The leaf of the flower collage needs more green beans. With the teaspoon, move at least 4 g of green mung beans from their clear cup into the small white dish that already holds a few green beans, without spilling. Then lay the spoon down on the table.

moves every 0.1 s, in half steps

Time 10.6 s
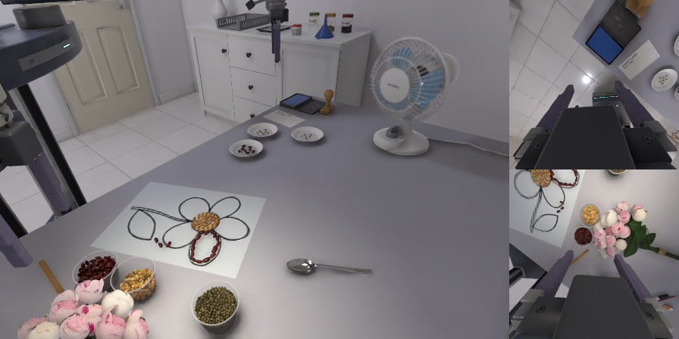C535 R429567313500600500505500400080e412504332 L514567517500600500505500400080e489504516

R498498501 L498498501
R498504501 L498504501
R498518501e500520500 L500518500e500520500
R500534500e500536500 L500534500e500536500
R500542500e500544500 L500542500e500544500
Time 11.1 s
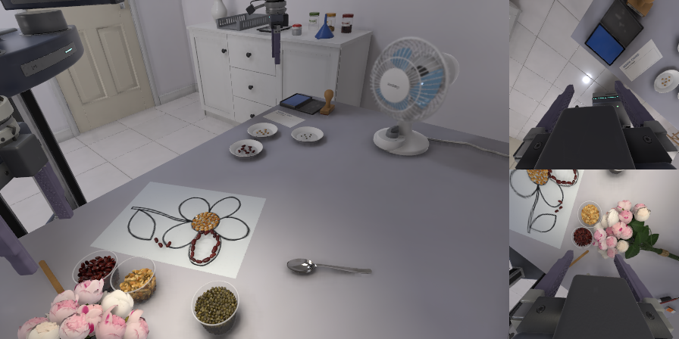C535 R429572313500600500505500400080e412508332 L514572517500600500505500400080e489508515

R500536500e500538500 L498536501e500538500
R499520503e500522500 L499520503e500522500
hold
hold
hold
hold
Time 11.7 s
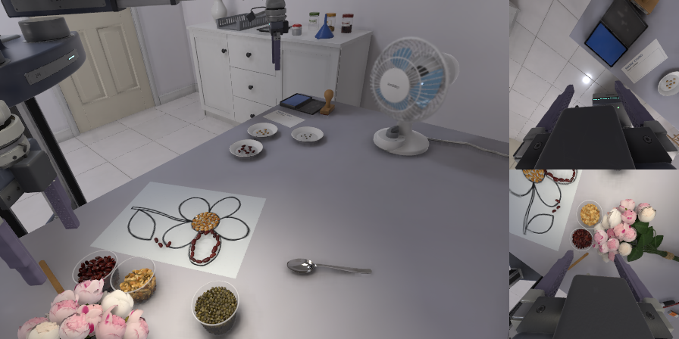C535 R429576313500600500505500400080e412513332 L514576517500600500505500400080e489513516

R508498502500500500460 L497498502
R521498503500502500460 L493498504
R542498505500502500460 L490498510
R563498508500502500500 L487498513
R586498512500504500460 L483498518
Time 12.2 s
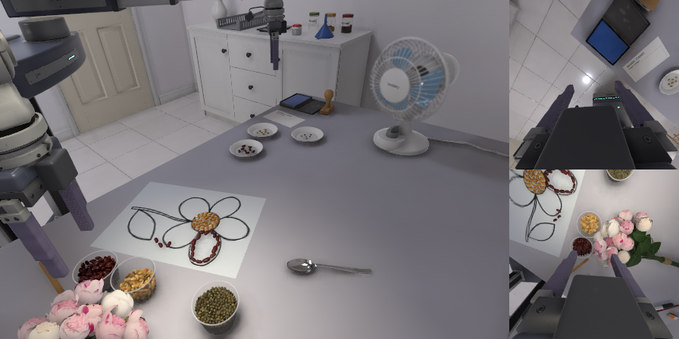C535 R437576314500600500504500400062e419513332 L512576518500600500505500400080e487513517

R601498514500504500465 L480498521
R607498515500504500500 L479498522
R608498514499504498500 L477498523
R609498515499506498500 L477498523
R609498515 L477498523
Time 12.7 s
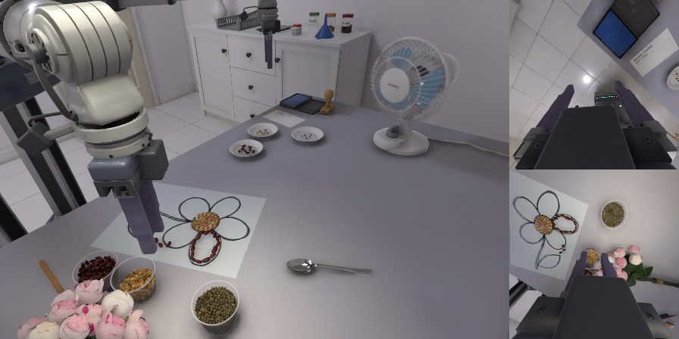C535 R463576317500600500500500400027e444513333 L507576523500600500505500400080e482513521

R609498515502504499500 L477498523
R608498514502504499500 L477498523
R608498514500506500500 L477498523
R608498514499506498500 L477498523
R608498514 L479498522
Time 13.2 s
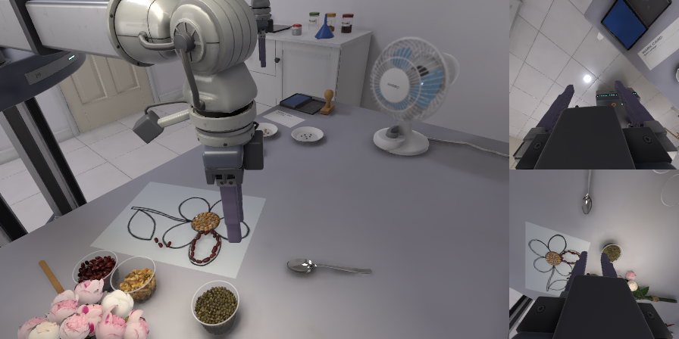C535 R491576321499600500495500400027e470513334 L501576529500600500505500400080e477513526

R608498514499504498500 L479498522
R608498514500504500500 L477498523
R604498514500506500500 L477498523
R594496514 L479498519
R577496511502504499500 L484498516
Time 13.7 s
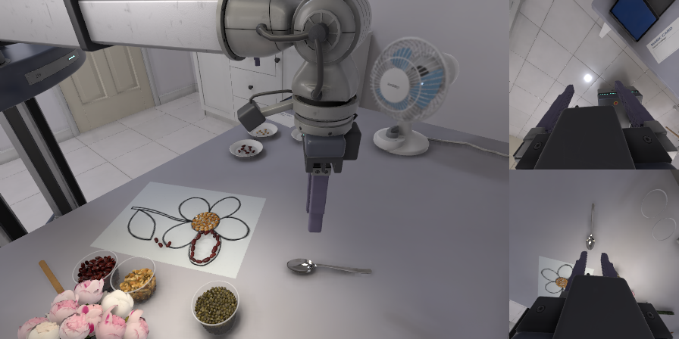C535 R518576324499600500492500400027e496513336 L496576534500600500505500400080e471513530

R553496507 L488498511
R532496505 L491498508
R514496503499500498500
hold
hold
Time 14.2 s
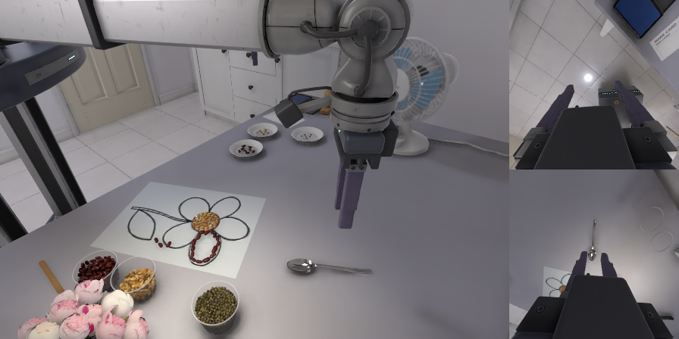C535 R526576325500600500491500400027e503513336 L495576536500600500505500400080e470513532

hold
hold
L498498501
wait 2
R498500501 L497500502
R498510501e501514502 L497512502e498514501
R498526501e501530502 L498528501e500530500
R498542501e500542500 L500544500e500542500
